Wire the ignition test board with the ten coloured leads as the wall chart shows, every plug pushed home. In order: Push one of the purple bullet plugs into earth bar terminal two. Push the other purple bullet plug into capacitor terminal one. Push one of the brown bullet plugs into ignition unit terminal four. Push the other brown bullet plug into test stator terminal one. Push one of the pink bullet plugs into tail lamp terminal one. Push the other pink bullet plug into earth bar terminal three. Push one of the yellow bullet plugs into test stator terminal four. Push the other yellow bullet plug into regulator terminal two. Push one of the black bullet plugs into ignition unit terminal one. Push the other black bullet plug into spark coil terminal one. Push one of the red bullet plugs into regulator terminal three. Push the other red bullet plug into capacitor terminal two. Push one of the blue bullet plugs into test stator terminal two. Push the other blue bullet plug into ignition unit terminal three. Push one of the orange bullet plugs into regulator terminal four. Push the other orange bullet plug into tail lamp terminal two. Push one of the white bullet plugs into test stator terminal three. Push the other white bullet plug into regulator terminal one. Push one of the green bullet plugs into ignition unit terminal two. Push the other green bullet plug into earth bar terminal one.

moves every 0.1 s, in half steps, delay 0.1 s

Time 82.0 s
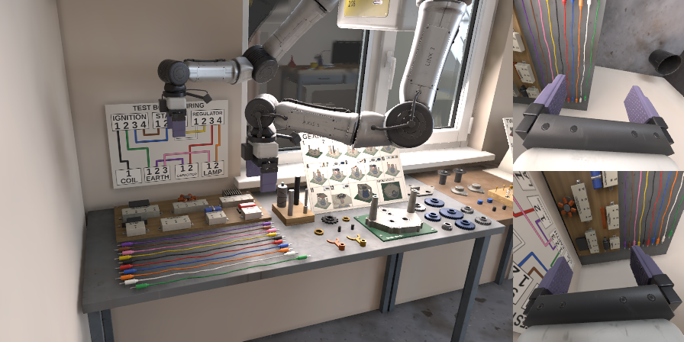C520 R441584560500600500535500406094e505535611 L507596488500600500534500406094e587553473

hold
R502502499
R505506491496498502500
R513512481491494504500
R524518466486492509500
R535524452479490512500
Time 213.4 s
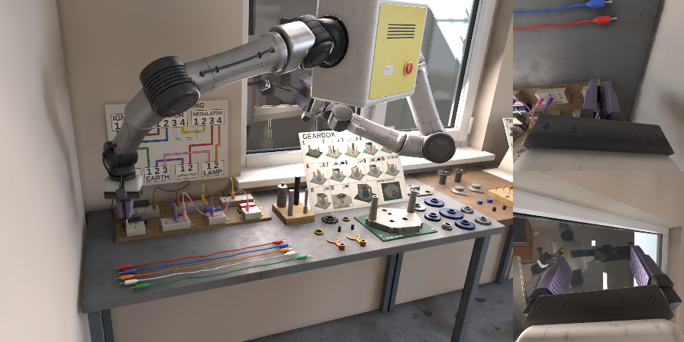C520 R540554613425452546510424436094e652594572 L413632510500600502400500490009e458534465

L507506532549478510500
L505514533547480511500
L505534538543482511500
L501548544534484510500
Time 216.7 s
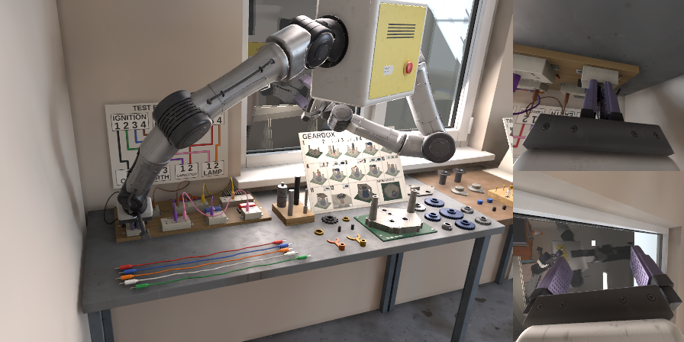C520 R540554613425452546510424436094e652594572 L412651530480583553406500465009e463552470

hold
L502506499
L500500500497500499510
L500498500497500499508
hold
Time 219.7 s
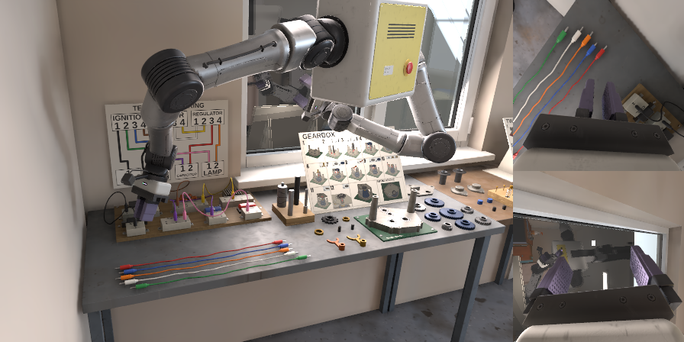C520 R540554613425452546510424436094e652594572 L427631500471590467424499565017e460531461

L504530480474538530500
L506534480478538533500
L505542482481538534500
L505550487482536533500
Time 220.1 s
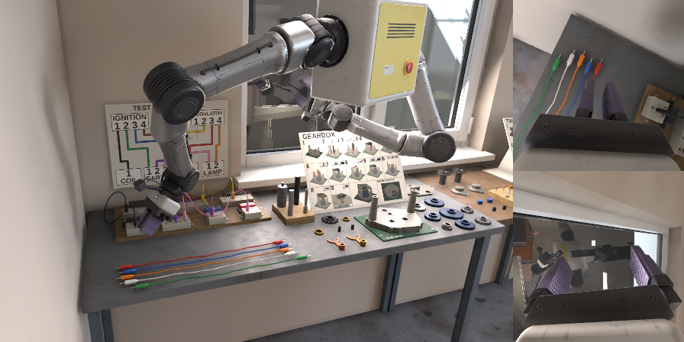C520 R540554613425452546510424436094e652594572 L428638495443573463445500584017e460538464

L503552492486530527500
L502548495491524522500
L501530497495514513500
hold
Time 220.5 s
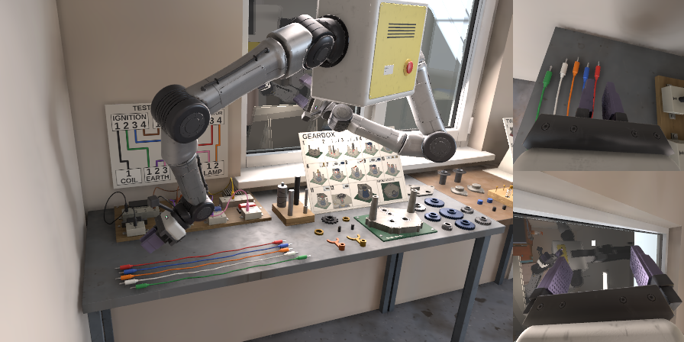C520 R540554613425452546510424436094e652594572 L429648493422556472465500594017e462550469

hold
hold
L480506492
L459512484500498500500
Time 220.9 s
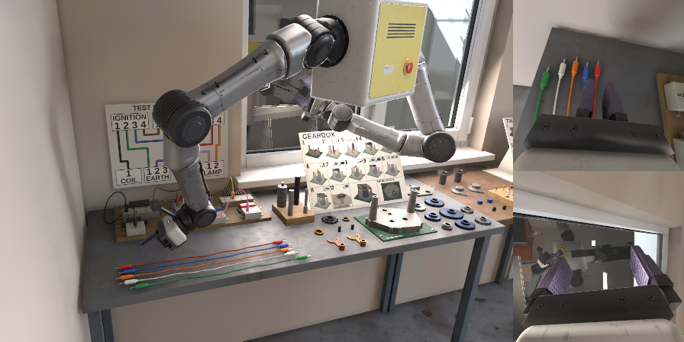C520 R540554613425452546510424436094e652594572 L429650493421554473468500595017e463551469

L444514480
L442516481499498498500
L456520486
L473522491
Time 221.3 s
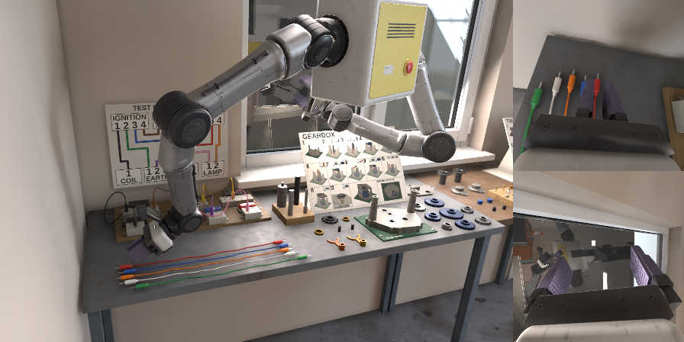C520 R540554613425452546510424436094e652594572 L419653489421554472466500594017e462552471

L491520495
L499516498e496512515
L500512500e497508512
L500510500
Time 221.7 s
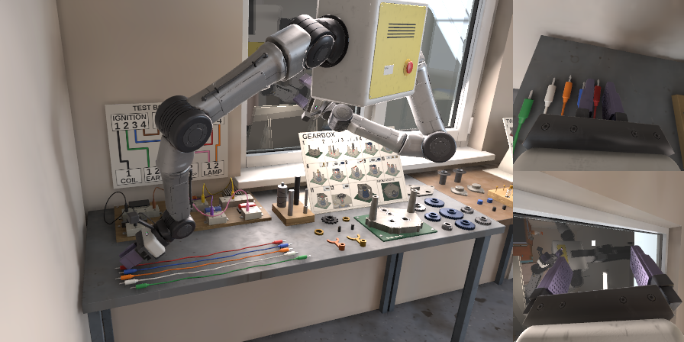C520 R540554613425452546510424436094e652594572 L415657488421555472466500594017e462555474

hold
hold
L500502500500498500483
hold
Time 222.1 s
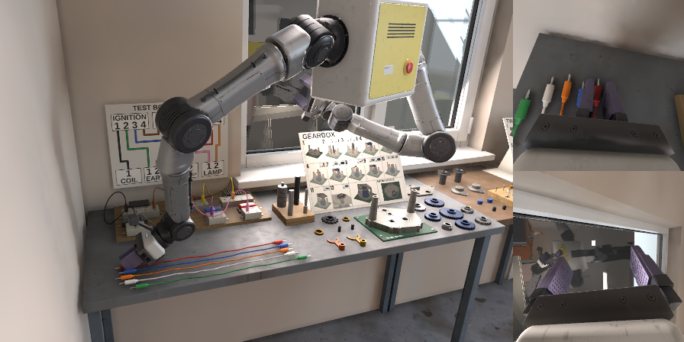C520 R540554613425452546510424436094e652594572 L415658488421555472466500594017e463556474

L500502500500500500500
hold
hold
hold
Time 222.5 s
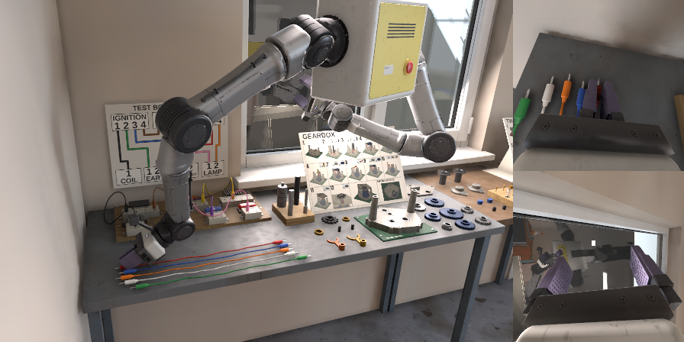C520 R540554613425452546510424436094e652594572 L415658488421555471466500594010e463556474

hold
hold
L503482505501496497500
L509460514503492492500
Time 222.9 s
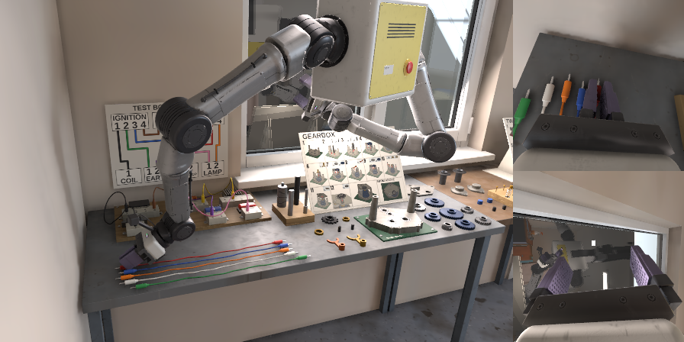C520 R540554613425452546510424436094e652594572 L415658488421555471466500594009e463556474

L515432526507484486500
L521414539510478480500
L531404556514470473500
L542406569517466470500
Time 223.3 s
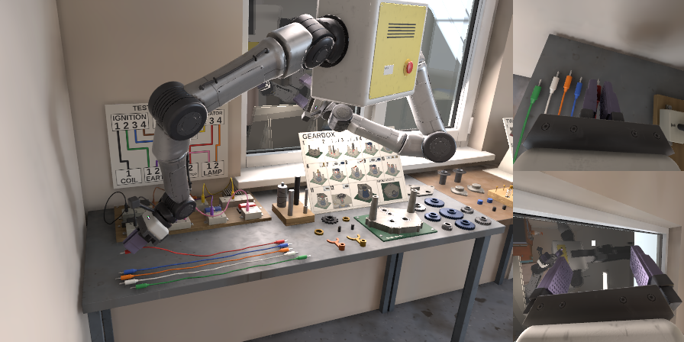C520 R540554613425452546510424436094e652594572 L419645493430563466456500590009e460545469

L552418581521464470500
L558432590522464472500
L564444596524464471500
L568454601526464472500
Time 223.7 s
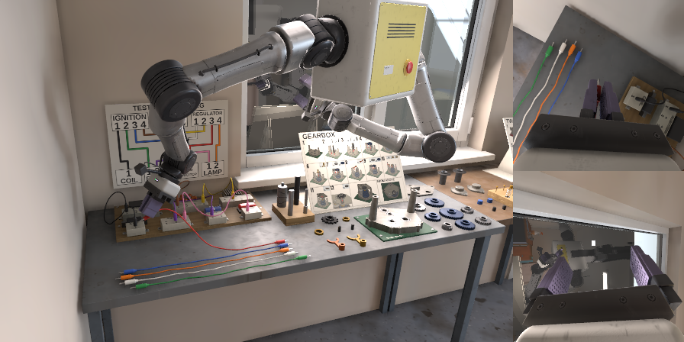C520 R540554613425452546510424436094e652594572 L429628509455581462435499576009e458536466

L570466600528462475500
L572476601529462477500e483512535
L575484602532462478500
L573488602533464480500
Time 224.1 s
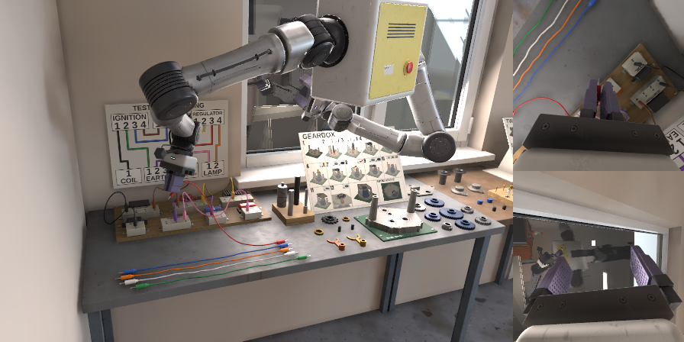C520 R540554613425452546510424436094e652594572 L444620530480594471417499556009e455537472

L575494602533464482500
L578494602535462485500
L579494600537462489500
L578494598536464492500
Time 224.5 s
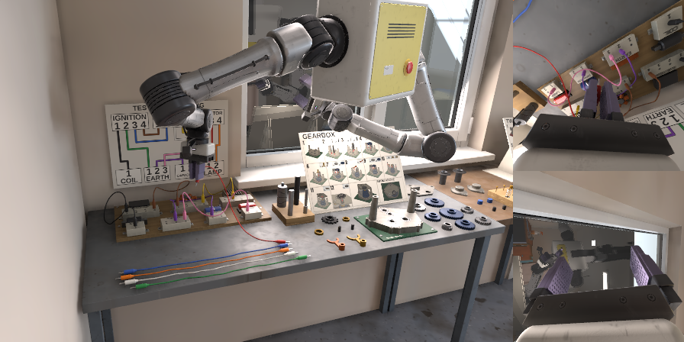C520 R540554613425452546510424436094e652594572 L460618551497600492405500531009e454543479

L578498598537464494500
L578502598538464495500
L578512594539464497500
L574528585538464500500e531574541
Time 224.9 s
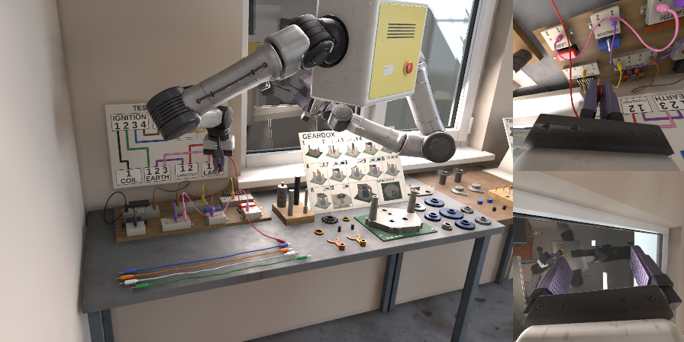C520 R540554613425452546510424436094e652594572 L476617572501598518400500505009e455554487

L562554570537464504500
L547578553536466505500
L532592529530470508500
L518594509524474508500
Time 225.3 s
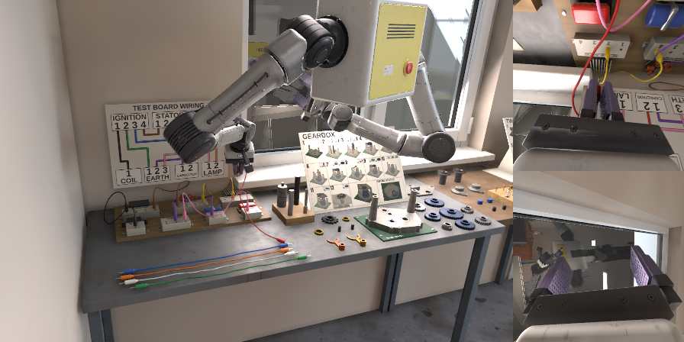C520 R540554613425452546510424436094e652594572 L489628588492590542402501479009e464571493

L506578499516484506500
L501556497509492505500
L496530497
hold
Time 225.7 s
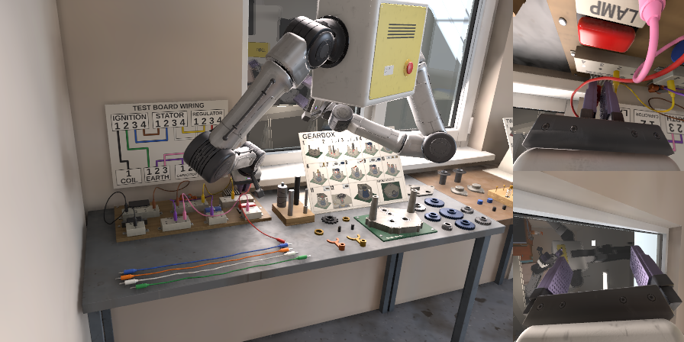C520 R540554613425452546510424436094e652594572 L492643589482584552406501466009e475581491

L499502498500500500500
hold
hold
hold
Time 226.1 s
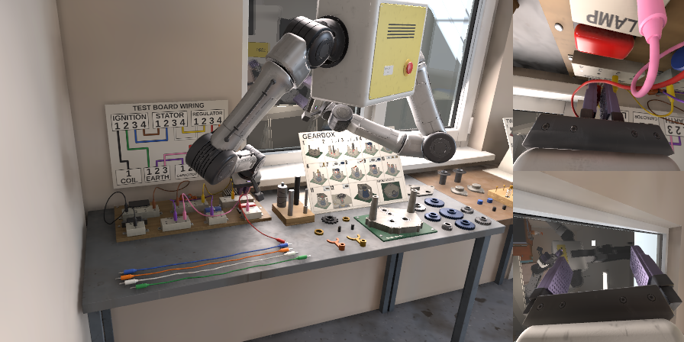C520 R540554613425452546510424436094e652594572 L491645589481583552406500466009e476582491

hold
hold
hold
hold
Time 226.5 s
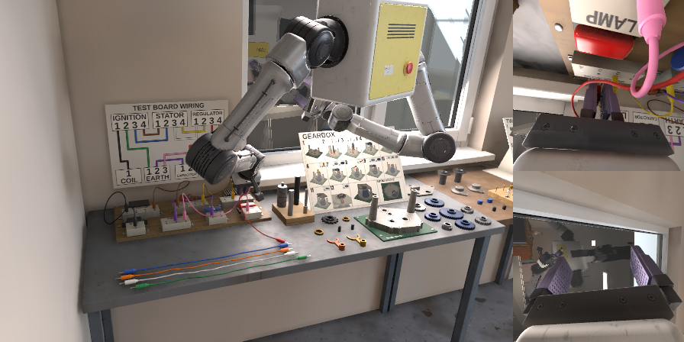C520 R540554613425452546510424436094e652594572 L491645589481583552406500466009e476582491

L502504499
L502508499
L503512501
L502512499
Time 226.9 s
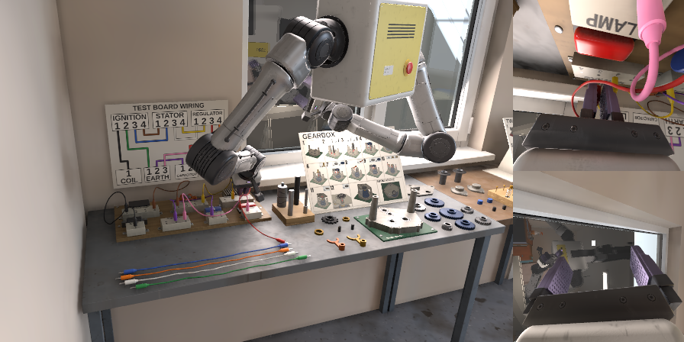C520 R540554613425452546510424436094e652594572 L492646589481583552406500466009e476582491

L502510499
L500508500
L500506500
hold
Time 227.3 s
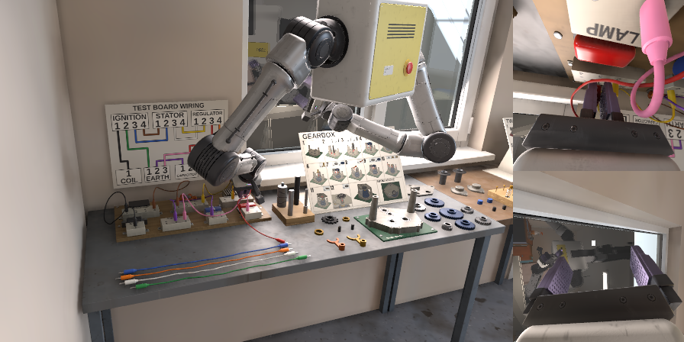C520 R540554613425452546510424436094e652594572 L492648589481583552406500466009e477583491

hold
hold
L501508497
L501512497
L501516497
